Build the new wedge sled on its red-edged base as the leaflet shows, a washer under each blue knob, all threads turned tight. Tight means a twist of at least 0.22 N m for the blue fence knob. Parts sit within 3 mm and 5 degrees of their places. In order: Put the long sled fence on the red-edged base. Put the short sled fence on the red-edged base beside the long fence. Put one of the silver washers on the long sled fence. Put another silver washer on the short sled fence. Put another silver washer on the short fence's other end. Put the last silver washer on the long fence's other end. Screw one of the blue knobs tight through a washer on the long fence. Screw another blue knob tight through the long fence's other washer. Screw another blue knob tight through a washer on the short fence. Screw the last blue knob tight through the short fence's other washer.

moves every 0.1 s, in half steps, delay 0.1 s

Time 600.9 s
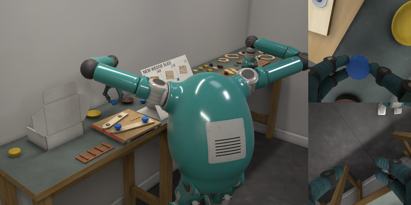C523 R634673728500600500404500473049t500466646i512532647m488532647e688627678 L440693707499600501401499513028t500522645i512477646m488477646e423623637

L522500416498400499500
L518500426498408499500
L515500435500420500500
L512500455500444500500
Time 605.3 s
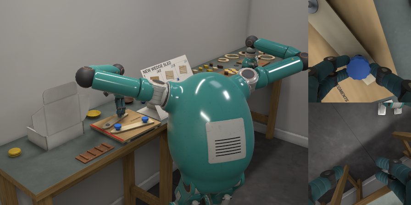C523 R634673728500600500404500473049t500466646i512532647m488532647e688627678 L450697681501600501471500596028t500522645i512477646m488478646e422625613

L497502497500588500500
L499502497500590500500
L498502499500588500500
L496502499502588501500
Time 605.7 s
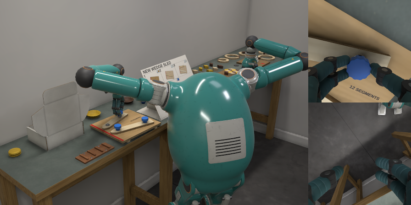C523 R634673728500600500404500473049t500466646i512532647m488532647e688627678 L450697681501600500536500593028t500523645i512478646m488478646e422625613

L496502499502588501500
L496502499500588500500
L497502501500588500500
L497502501500588500500
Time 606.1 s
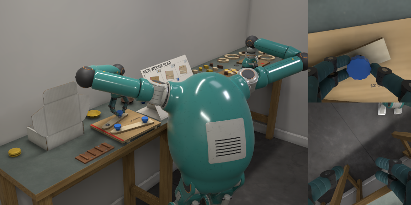C523 R634673728500600500404500473049t500466646i512532647m488532647e688627678 L450697681500600500585500552028t500523645i512478646m488478646e422625613

L497502501500588500500
L497502501501588498500
L497502501501588498500
L497502501503588499500
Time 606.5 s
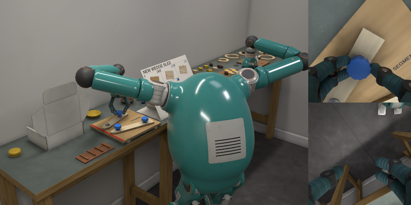C523 R634673728500600500404500473049t500466646i512532647m488532647e688627678 L450698681500600499599500489028t500523645i512478646m488478646e422625613

L497502501502588501500
L497502501500588500500
L497502501500588500500
L499502502501588498500
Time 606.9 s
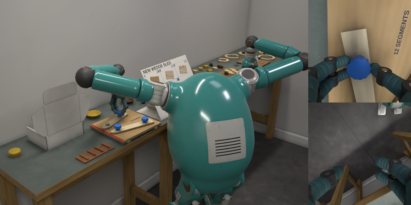C523 R634673728500600500404500473049t500466646i512532647m488532647e688627678 L450698680500600500572500431028t500523645i512478646m488478646e422625613

L499502502501588498500
L499502502501588498500
L499502502500588500500
L499502502500580500500
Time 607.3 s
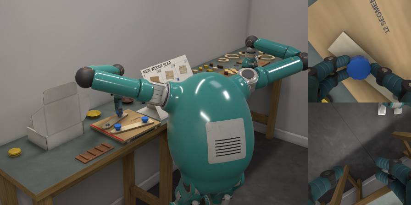C523 R634673728500600500404500473049t500466646i512532647m488532647e688627678 L450698680500600500515500401028t500523645i512478646m488478646e422625613

L499502502500548500500
hold
L501502503500502500500
hold
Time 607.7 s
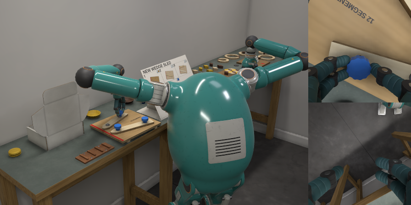C523 R634673728500600500404500473049t500466646i512532647m488532647e688627678 L450698681500600500478500403028t500523645i512478646m488478646e422625613

L499500502t500489496i500508498m500507498
L500498500t500497499i500502499m500502499
L499496497t500501500i500499500m500499500
L499496497501498498500t500502500i500498500m500498500
L498498499501488498500t500503500i500497500m500497500
L500500500500446500500
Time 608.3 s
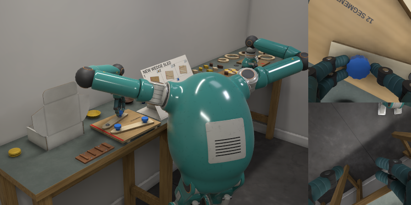C523 R634673728500600500404500473049t500466646i512532647m488532647e688627678 L450697680500600500478500402032t500525645i512475646m488476646e423625612

L502500501499404502500
L502500501499386502500t500501500i500501500
L502500501500382500500t500501500i500500501m500499500
L502500501500380500500t500501500i500500501
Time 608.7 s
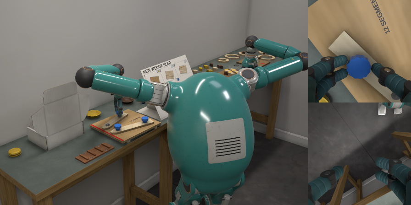C523 R634673728500600500404500473049t500466646i512532647m488532647e688627678 L450697680500600500536500407036t500527645i512474646m488474646e423625612

L502500501499380502500i500499500
L502500501499380502500
L501500503500380500500
L499500502500380500500
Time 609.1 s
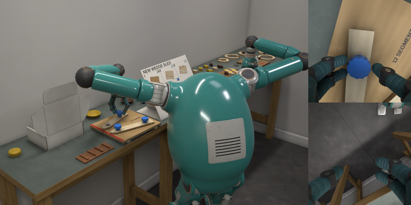C523 R634673728500600500404500473049t500466646i512532647m488532647e688627678 L450697681500600500595500469037t500528646i512473647m488474646e422625612

L499500502500380500500
L499500502499380502500
L499500502499380502500
L499500502500380500500
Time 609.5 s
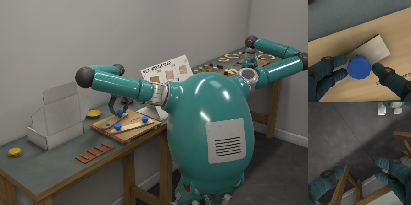C523 R634673728500600500404500473049t500466646i512532647m488532647e688627678 L450697681500600500584500554037t500528646i512473647m488474646e422625613

L497500501500380500500
L497500501500380500500
L498500499499380502500
L498500499497380501500
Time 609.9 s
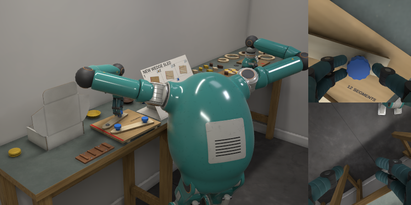C523 R634673728500600500404500473049t500466646i512532647m488532647e688627678 L450697681500600500510500599037t500528646i512473647m488474646e422625613

L498500499500380500500
L498500499500382500500
L499500497500380500500
L501500498499380502500
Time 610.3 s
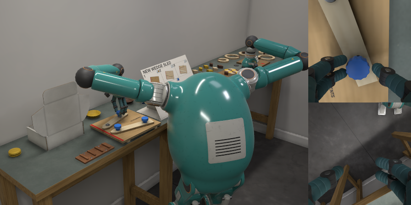C523 R634673728500600500404500473049t500466646i512532647m488532647e688627678 L449697681500600500429500570037t500528646i512473647m488473646e422625613

L500500500499380502500
L498502499500382500500
L499500497500382500500t500495500i500505500m500504500
L501500498500380500500
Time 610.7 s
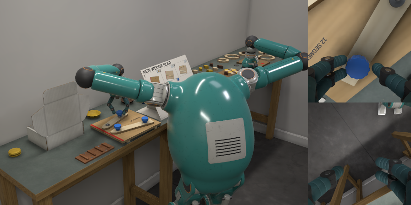C523 R634673728500600500404500473049t500466646i512532647m488532647e688627678 L449697681500600500401500489037t500528646i512473647m488473646e423625612

L501500498500392500500i500500501
L501500498500436500500t500498499i500502499m500501500
L500500500500490500500t500493498i500506498m500505499
L497500501500550500500t500488495i500511496m500509497
